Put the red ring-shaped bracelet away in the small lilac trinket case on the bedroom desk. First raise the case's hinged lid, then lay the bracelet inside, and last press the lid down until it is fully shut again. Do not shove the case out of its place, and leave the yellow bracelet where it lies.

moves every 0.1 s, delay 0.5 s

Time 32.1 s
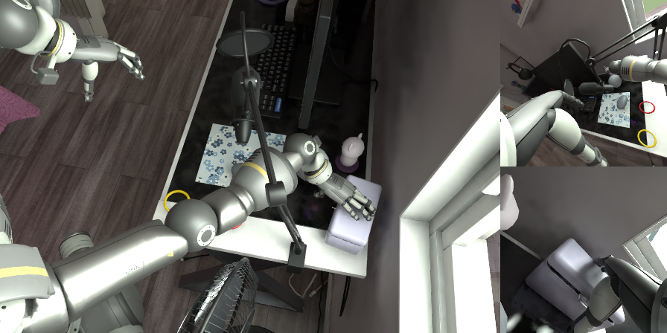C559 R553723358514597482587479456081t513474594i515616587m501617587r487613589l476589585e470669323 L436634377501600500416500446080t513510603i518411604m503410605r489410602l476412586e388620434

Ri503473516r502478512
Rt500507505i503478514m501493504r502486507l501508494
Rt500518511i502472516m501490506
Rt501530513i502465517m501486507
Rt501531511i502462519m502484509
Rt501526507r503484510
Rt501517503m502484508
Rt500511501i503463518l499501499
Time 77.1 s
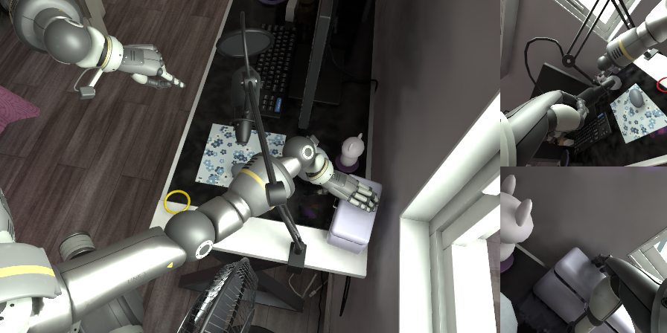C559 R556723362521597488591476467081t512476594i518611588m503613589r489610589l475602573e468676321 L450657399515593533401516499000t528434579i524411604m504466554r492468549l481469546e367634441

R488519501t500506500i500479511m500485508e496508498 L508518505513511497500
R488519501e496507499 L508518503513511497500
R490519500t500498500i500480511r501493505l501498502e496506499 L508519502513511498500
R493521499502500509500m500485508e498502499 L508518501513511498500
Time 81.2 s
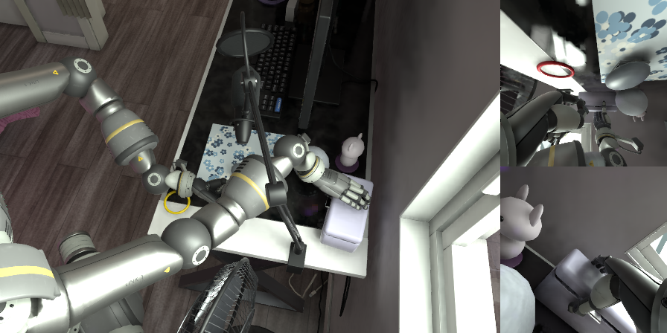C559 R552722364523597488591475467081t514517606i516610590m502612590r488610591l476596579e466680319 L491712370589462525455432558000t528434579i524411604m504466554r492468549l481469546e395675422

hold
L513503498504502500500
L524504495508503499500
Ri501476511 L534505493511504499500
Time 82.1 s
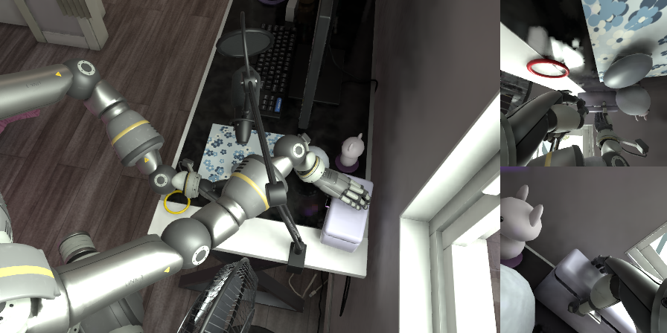C559 R552722364523597488591475467081t514517606i516609590m502612590r488609591l476596579e466680319 L496713369589460520456429555000t528434579i524411604m504466554r492468549l481469546e399675419

L538505496508501498500
L533504496506500499500
L527505496504500499500
L523505495502500499500
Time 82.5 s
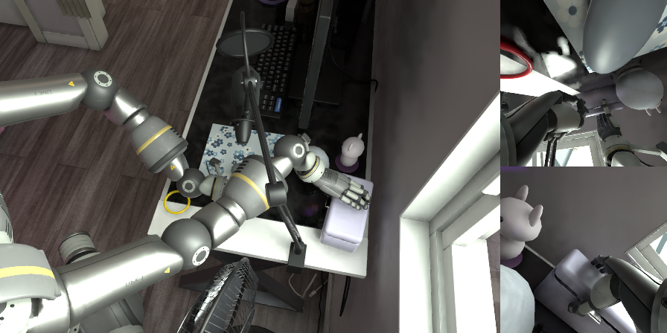C559 R552722364523597488591475467081t514517606i516609591m502612590r488609591l476596579e466681319 L513714365589454506456421543000t528434579i524411604m504466554r492468549l481469546e411674409

L518506495501501500500
L515505495501501500500e505505480
L512506497e503506483
L509506497500500500500e502504487
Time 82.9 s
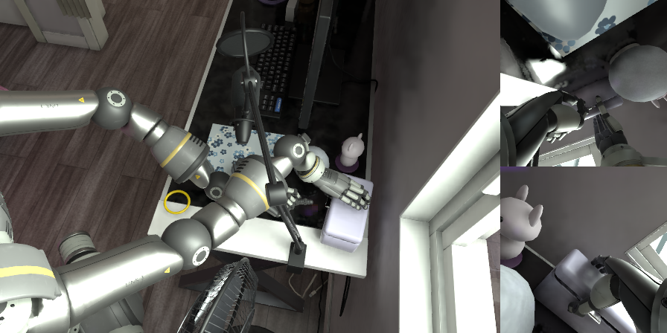C559 R552722364523597488591475467081t514517606i516609591m502612590r488609591l476596579e466681319 L529714363587450499453418533000t528434579i524411604m504466554r492468549l481469546e421675396

Rr501490506
hold
Li501493496
Li501493496
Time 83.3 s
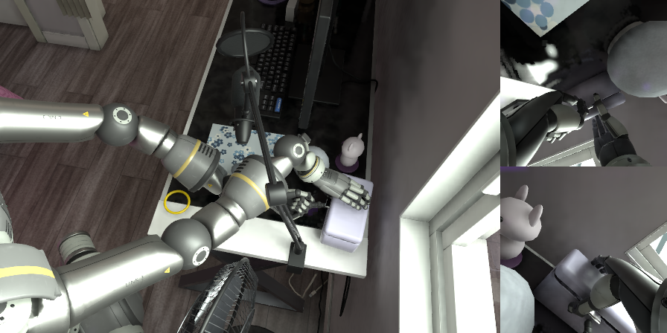C559 R552722364523597488591475467081t514517606i516609591m502612590r488609591l476596579e466680319 L536715360586448496452418531000t528434579i524411604m504466554r492468549l481469546e425677385

Li501492495
L505499499i501491494
L506496498
L507495498i501492494e499502500
L507494498e498503499
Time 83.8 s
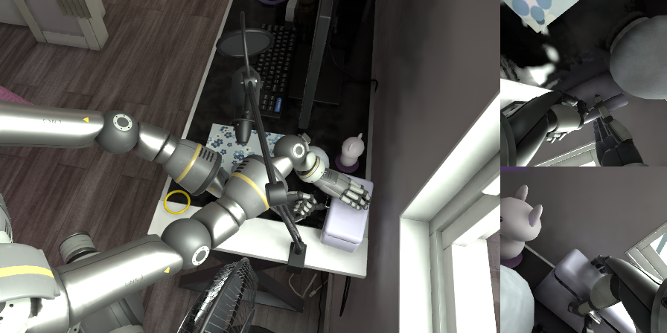C559 R552722363522597488591475467081t514517606i517609591m502612590r488609591l476596579e466680319 L537716359586449496453418531000t528434580i523414605m504466554r492468549l481469546e425678383

L507493498i500495497e499501499
L507492498e500500499
L507492499i499498500e500500499
Rt501502500 L507492499i498500502e501500499
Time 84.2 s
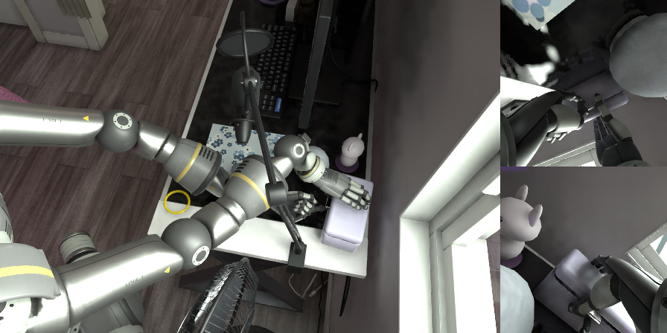C559 R552722363522597488591475467081t514517606i517609591m502612590r488609591l476596579e466680319 L538715359586449496453417531000t528434579i525410601m504466554r492468549l481469546e425678383

L507494499
Li498504504
Li498506504
Li499507505
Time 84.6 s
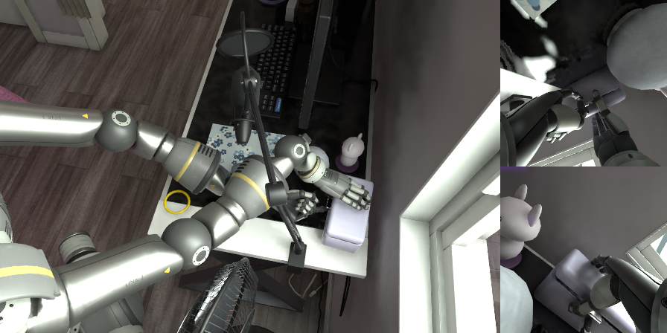C559 R552722363522597488591475467081t513517606i517609591m503612590r488609591l476596579e466680319 L538713359587450496454417531000t528434579i526403596m504466554r492468549l481469546e424679385

hold
L504496500i499508505
L503496500
L502497501i499509505
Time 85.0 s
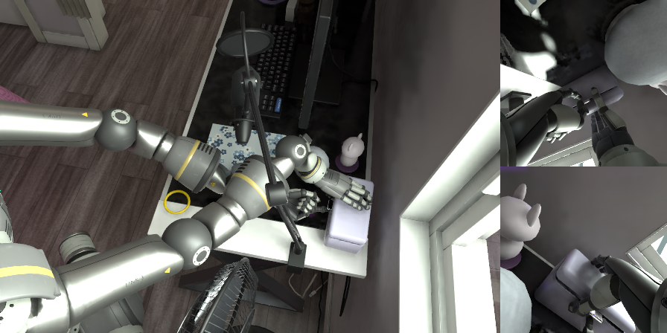C559 R553722363522597489591475467081t514518606i517609590m503613590r489610591l476596579e467680319 L539711359587451495455416531000t528434579i525399596m504466554r492468549l481469546e423679385

L501499500i499509504
L501500501i499510504
L502500501i498512504
Li498513505
hold
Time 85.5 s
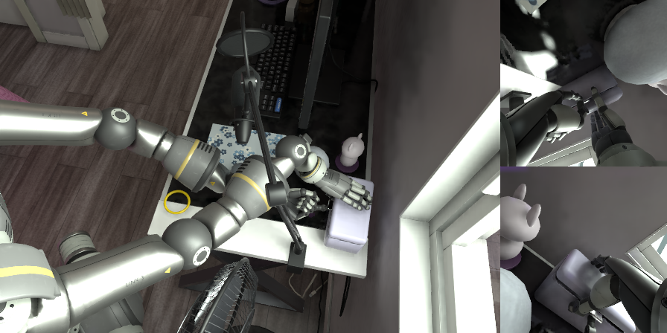C559 R553722363522597489591475467081t514518606i517609590m503613590r489610591l476596579e467680319 L539711359587451495454417531000t528434579i525401599m504466554r492468549l481469546e423679386

Li497514505
L502497501500500498500i497515505
L502494501499500496500i497516505
L502492501499500494500i497518506
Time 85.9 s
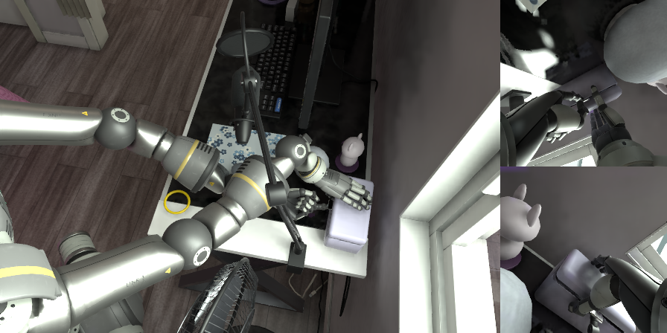C559 R553722363522597489591475467081t514518606i517609590m503612590r488610591l476596579e467680319 L538710359586449496453418531000t528434579i525403600m504466554r492468549l481469546e422679386

L502492500499500494500i496519506
L502494500
L503496500i495521507
hold
Li494523508
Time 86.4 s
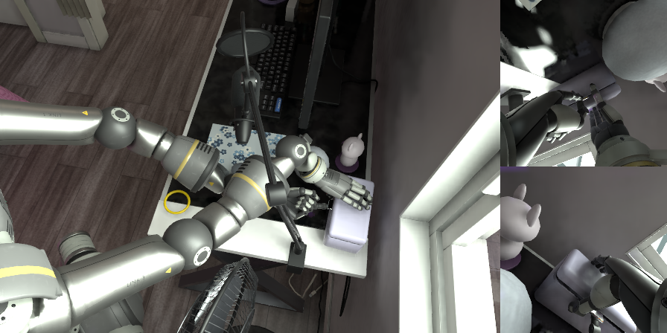C559 R553722363522597489591475467081t514518606i517610590m503613590r488610591l476596579e467680319 L538709359584446496450419532000t528434579i526400598m504466554r492468549l481469546e422680387

Li494524508
R493532496502501510500 Li494525508
R495531495501501509500 Li494527508
R496530495501501509500 Li494527508
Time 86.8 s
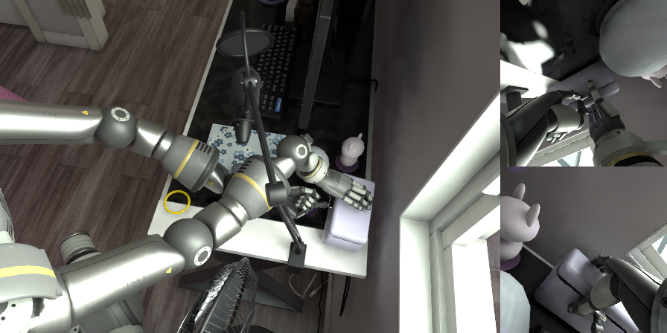C559 R553722363522597489591476467081t514516606i517610590m503613590r489611590l476596579e467680319 L538708359583444496448421532000t528434579i527399598m504466554r492468549l481469546e422679387

R496530494501501509500 Li494528507
R495530495t500501500i500478511m501483508 Li494529507
Rt500495500i500481511m501485508 Li494530506
Rt499490499i501483510m501486507 Li495530506
R493529495502500509500t500486498i501486509m501488507 Li495529505
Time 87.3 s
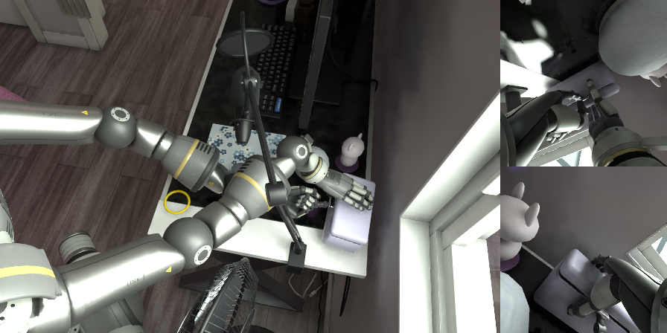C559 R554722363523597488591474467081t514513606i517610590m503612590r489611590l476596579e467679319 L538707359582444496447421532000t528434579i525401599m504466554r492468549l481469546e422679387

Rt500484496i501488508m501489506r501492504
R494527497t500484494i501490507m501490506 Li497517502
Rr501493503l500499500 Li499508500
Rr501495502l500499500 Li502486498
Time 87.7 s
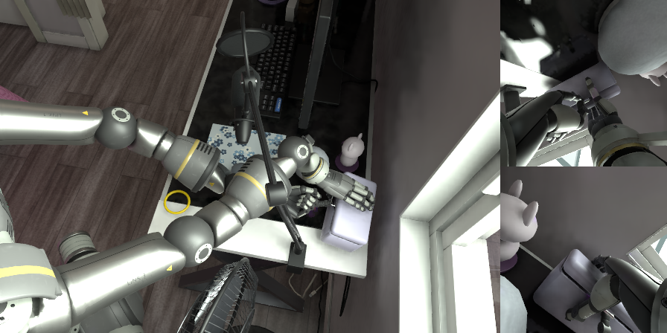C559 R555723363523596488591474467081t513506606i516611590m502612591r488611590l476596579e467678319 L538707359582443496447422532000t528434579i523409602m504466554r492468549l481469546e423679387

Rr501496502l500499500 Li504480497
Rr501497501l500501499 Li504481497
Rt500499500r501498501l499502499 Li504484496
Rl499503498 Li504484496
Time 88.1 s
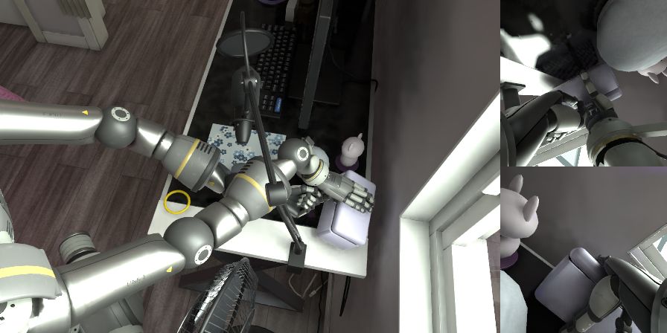C559 R554724362523597488591475467081t513486600i517612589m503613590r489611589l476598578e467679319 L538705359581442496446422532000t528435580i519431606m504466554r492468549l481469546e423679387

Li504482495
Rl500499500 Li504481494
Rl500499501 Li505479494
L503506501i505478493
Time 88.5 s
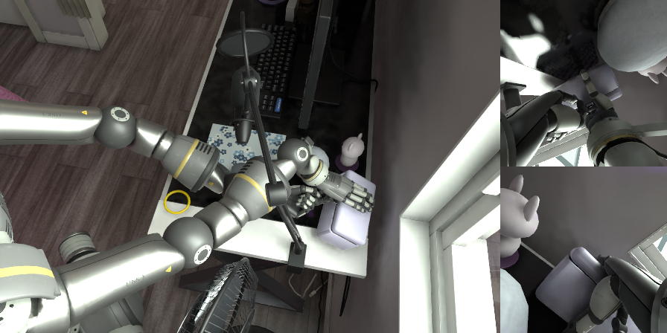C559 R554724362523597488591475467081t512481598i517613588m503614590r489612587l476600576e467679319 L538705359581442496446422532000t528434579i521422606m504466554r492468549l481469546e423679387

Rl500499501 Li505477492
Li505475490
Li506474490
Li506475490
Rm500488507 Li506473489
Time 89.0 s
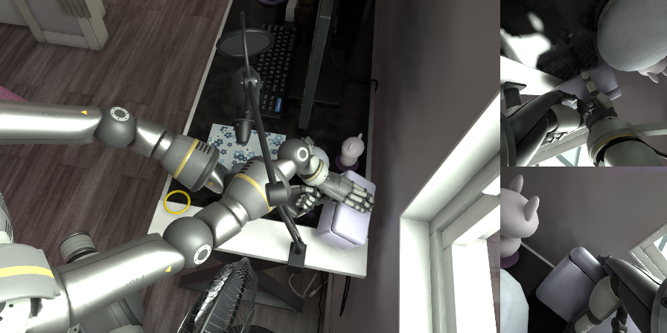C559 R554724362522597489591475467081t513481598i517613588m503615589r489613587l476600576e467679319 L537705359581442496446422532000t528434579i522421605m504466554r492468549l481469546e422679387

Rl500499501 Li506471487
Li506470486
Li507469484
Li507468483
Ri500488508 Li507466481
Li507467481
Li508466480
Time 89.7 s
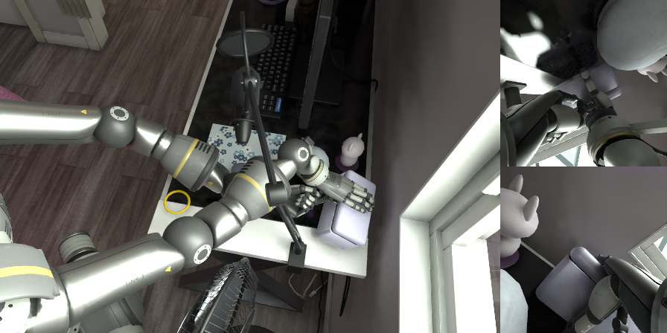C559 R554724362522597489591476467081t513481598i517613588m503615589r489613587l476600576e467679319 L537705359581441496446423532000t528434579i522420606m504466554r492468549l481469546e422679387

Li507468482
hold
Li508467481
Li507469483
Li507470483
Li508468482
Li507471484
hold
Li508470483
Li507472485
Li507473485
Li507473485
Li507474485
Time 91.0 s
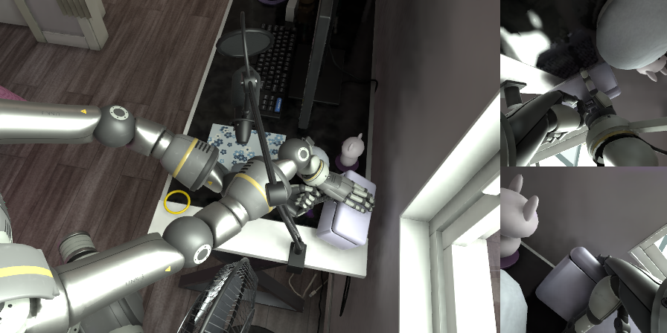C559 R554724362521597489591476467081t513481598i517613588m503615589r489613587l476600576e467678319 L537704359581441496445423532000t528434579i522419607m504466554r492468549l481469546e422679388

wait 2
Li502490494
Li501491496
hold
Li501491497
Li500491498
R495524497
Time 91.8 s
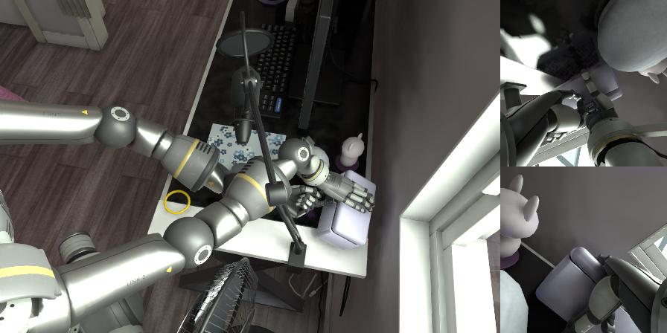C559 R554724362522597489591476467081t513481598i517613588m503615589r489613587l476600576e467679319 L538705359581442496446422532000t528434579i526407599m504466554r492468549l481469546e422679387

Li500492497
Li500493498
Li500492497
hold
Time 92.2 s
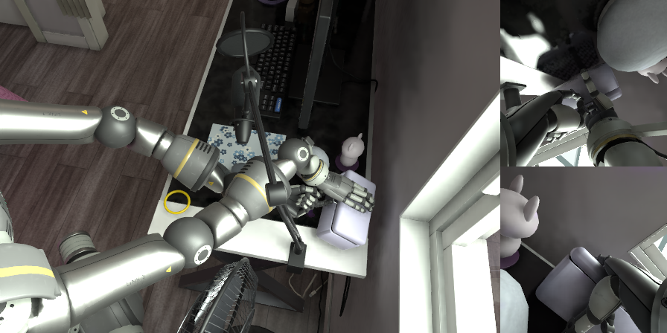C559 R554724362522597489591475467081t513481598i517613588m503615589r489613587l476600576e467679319 L538705359581442496446422532000t528434579i526407599m504466554r492468549l481469546e422679387

hold
hold
hold
hold
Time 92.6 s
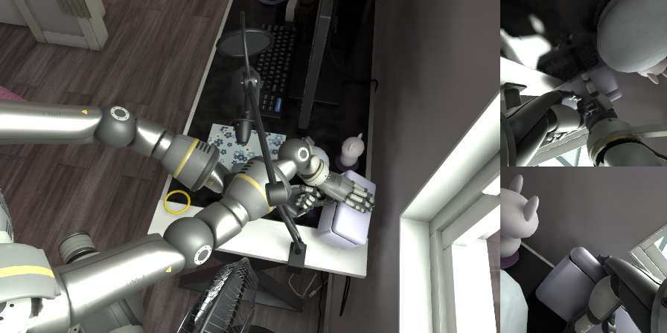C559 R554724362522597489591476467081t513481598i517613588m503615589r489613587l476600576e467679319 L538706359582442496446422532000t528434579i524408601m504466554r492468549l481469546e422679387

hold
Li501492497
hold
Li501491497
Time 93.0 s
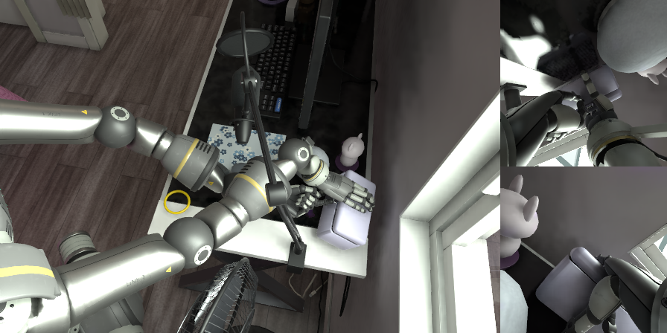C559 R554724362522597489591476467081t513481598i517613588m503615589r489613587l476600576e467679319 L538706359582442496446422532000t528434579i524408602m504466554r492468549l481469546e422679387

hold
Li501490496
hold
hold
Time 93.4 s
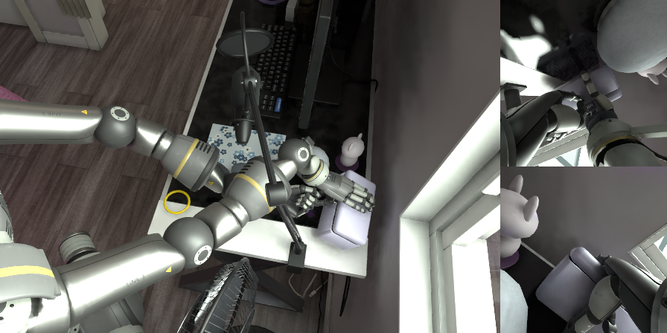C559 R554724362522597489591476467081t513481598i517613588m503615589r489613587l476600576e467679319 L538706359582442496446422532000t528434579i524408602m504466554r492468549l481469546e422679387

hold
Li502489494
hold
hold
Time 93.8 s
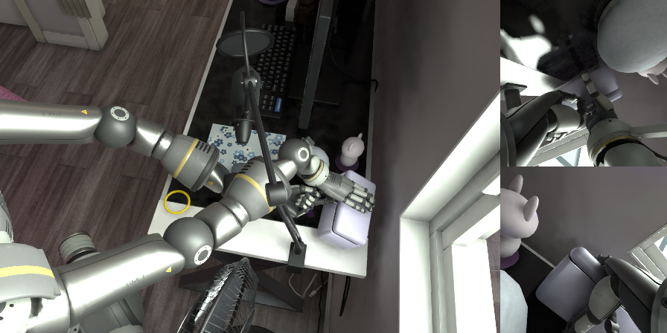C559 R554724362522597489591476467081t513481598i517613588m503615589r489613587l476600576e467679319 L537706359582443496446422532000t528434579i524409603m504466554r492468549l481469546e422679387

hold
Li501489493
Li501489493
Li501488493
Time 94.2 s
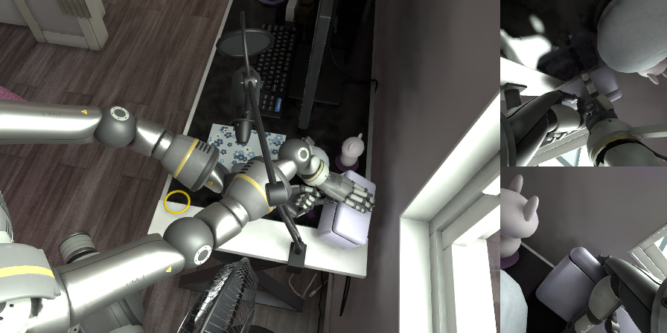C559 R554724362522597489591476467081t513481598i517613588m503615589r489613587l476600576e467679319 L537706359582442496446422532000t528434579i524409603m504466554r492468549l481469546e422679387

Li502488492
Li502488492
Li502488491
hold
